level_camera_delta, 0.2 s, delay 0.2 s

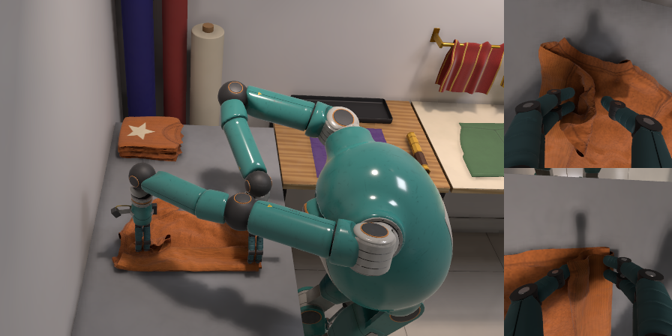R 113 1256 1094, 2 98 -18, 7 -18 -98, 45, tips 0 -32 145, 12 30 146, -12 30 146. L -214 1252 1110, -4 99 -9, -24 8 97, 38, tips 0 28 145, 12 -27 146, -12 -27 146. Base. Camera 1290, 6 65 76, 100 -9 0

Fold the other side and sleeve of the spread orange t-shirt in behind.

R499497507506500501499t500500500i500500500m500500500 L500497510502505500499t500500500i500501500m500501500
